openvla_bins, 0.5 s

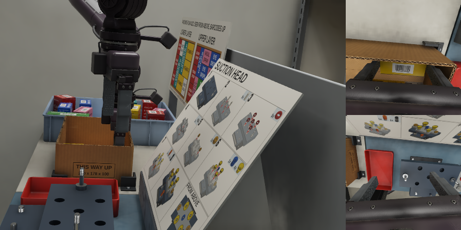R -105 3 818, -9 97 22, 33 23 -91, 110. L -137 95 1130, -8 97 23, 15 24 -96, 96. Base. Camera 409, 9 -97 -22

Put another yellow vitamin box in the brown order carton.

128 128 128 128 128 128 255 128 124 127 128 128 128 255 128 128 128
